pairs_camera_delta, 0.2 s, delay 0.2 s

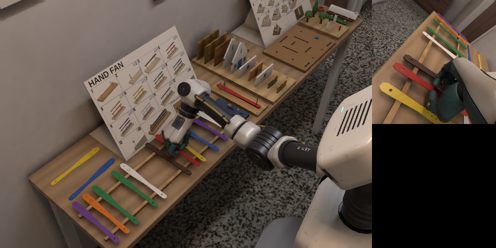R -26 96 1393, -2 72 69, -66 51 -55, 2, tips 18 34 106, 18 57 109, 7 43 70, -9 41 62, -21 39 57. Base. Camera 1866, 0 -70 -72

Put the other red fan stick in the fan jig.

position x=+18 y=-20 z=-16 rotation rx=+1.8 ry=-1.2 rz=+0.5 grip=-2 thumb thumb_x=+0 thumb_y=+1 thumb_z=-1 index index_x=+0 index_y=-3 index_z=-1 middle middle_x=+0 middle_y=+0 middle_z=+0 ring ring_x=+0 ring_y=+0 ring_z=+0 little little_x=+0 little_y=+0 little_z=+0
